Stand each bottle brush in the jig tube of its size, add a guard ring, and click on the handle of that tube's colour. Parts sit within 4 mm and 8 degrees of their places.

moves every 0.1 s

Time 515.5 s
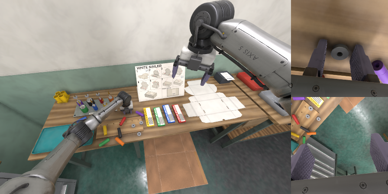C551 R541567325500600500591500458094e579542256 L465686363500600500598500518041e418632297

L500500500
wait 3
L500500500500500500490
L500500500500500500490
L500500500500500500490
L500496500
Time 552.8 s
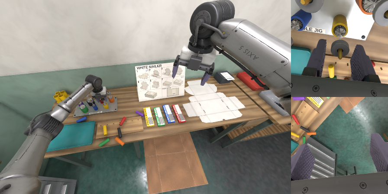C551 R541567325500600500591500458094e579542256 L420658372500600499599500517043e390614297

L500483500
L501471500
L505472497498502499500
L513487492496506499500
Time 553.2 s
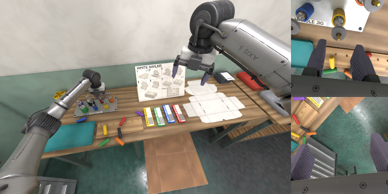C551 R541567325500600500591500458094e579542256 L421648371500600498599500516043e389611298

L527505484493512498495
L540521476489518497500e515509504
L548530471487522495500e517507506
L551532470487522494500e521510506
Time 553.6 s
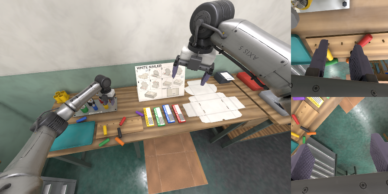C551 R541567326500600500591500458094e579542256 L440657360503598481599495487038e394614300

L549531471487521493500e525514505
L546529472488520492500e524510506
L536522478491516493500e520507505
L521513487494509495500
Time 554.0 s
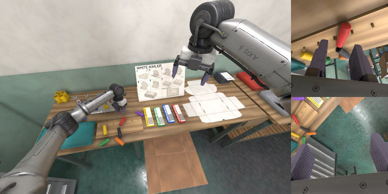C551 R541567325500600500591500458094e579542256 L458668350505593464591481463038e404618302

L510506494497504497500
hold
hold
hold
hold
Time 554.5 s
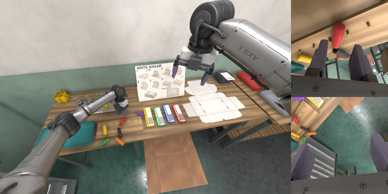C551 R541567325500600500591500458094e579542256 L459669349506593463590479462038e406619302

L498503496
L497507492
L496513488
L498518487499500500500
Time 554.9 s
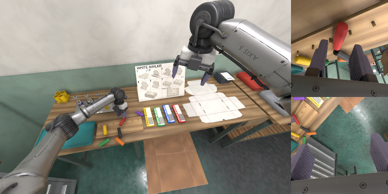C551 R541567325500600500591500458094e579542256 L458672346506593463590479462038e404621300

L500521491
L503520496
L503514498
L502508499500500500468
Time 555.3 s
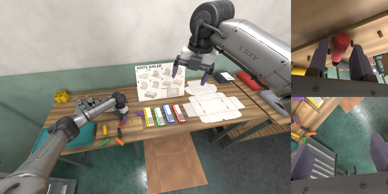C551 R541567325500600500591500458094e579542256 L459680343506592462590479462038e405624298

hold
L500501500
hold
hold
